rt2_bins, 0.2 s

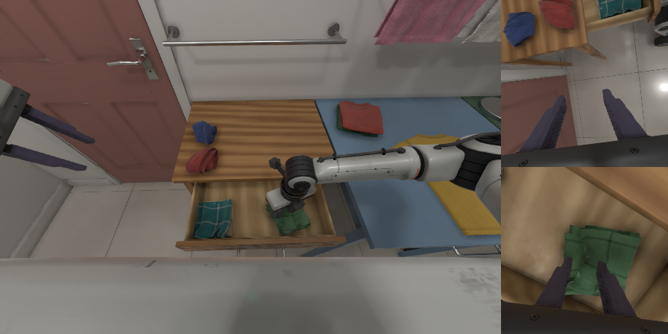R 337 -113 754, 0 -1 -100, 39 -92 1, 41. L 392 403 1012, 26 -17 -95, -97 -3 -26, 60. Base. Head 0 56. Camera 141 0 1324, 56 0 -83, 0 -100 0

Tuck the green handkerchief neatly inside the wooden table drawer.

0 128 128 121 129 130 128 187 128 128 128 128 128 128 135 128 128 128 128 128
